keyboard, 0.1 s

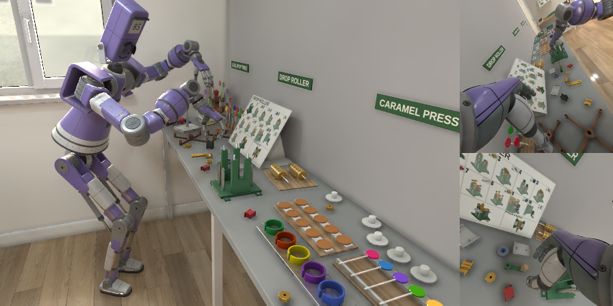R -72 423 1369, -6 100 1, 100 6 -5, 40, tips 15 20 124, 21 74 125, 4 74 125, -12 75 122. L -158 272 1839, 0 100 0, -66 0 75, 96, tips 15 12 123, 21 -106 124, 4 -106 125, -13 -107 122. Base. Camera 592, 0 35 94, 100 -1 0

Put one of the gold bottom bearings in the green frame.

R> a2 f8 w12 e7 x1
